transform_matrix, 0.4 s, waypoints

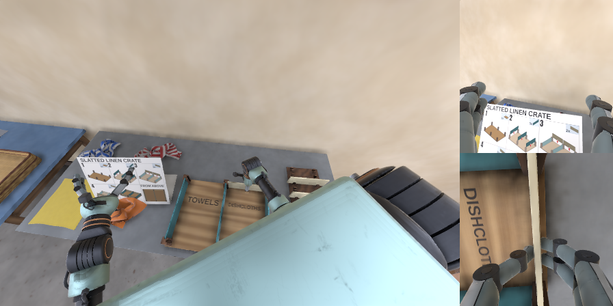R 395 -268 78, 3 -2 -100, 84 -54 4, 3, tips 0 -9 145, 12 11 147, -12 11 146. L 509 250 434, 99 -11 -5, -11 -98 -17, 126, tips 0 75 145, 12 -74 147, -12 -74 147. Base. Head -25 55. Camera 117 -30 903, 52 -24 -82, -42 -91 0
right matrix: 0.542 0.840 0.031 0.395 0.841 -0.541 -0.016 -0.268 0.003 0.035 -0.999 0.078; gripper: 0.003; thumb: 0.000 -0.009 0.145; index: 0.012 0.011 0.147; middle: -0.012 0.011 0.146
left matrix: 0.027 -0.113 0.993 0.509 -0.171 -0.979 -0.107 0.250 0.985 -0.167 -0.046 0.434; gripper: 0.126; thumb: 0.000 0.075 0.145; index: 0.012 -0.074 0.147; middle: -0.012 -0.074 0.147
base: 0.000 0.000 0.000
head: -0.437 0.958

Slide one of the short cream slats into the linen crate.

right matrix: 0.541 0.840 0.040 0.395 0.841 -0.541 -0.002 -0.268 0.020 0.035 -0.999 0.070; gripper: 0.000; thumb: 0.000 0.006 0.138; index: 0.012 -0.001 0.142; middle: -0.012 -0.002 0.140
base: 0.000 -0.001 0.000
head: -0.434 0.958
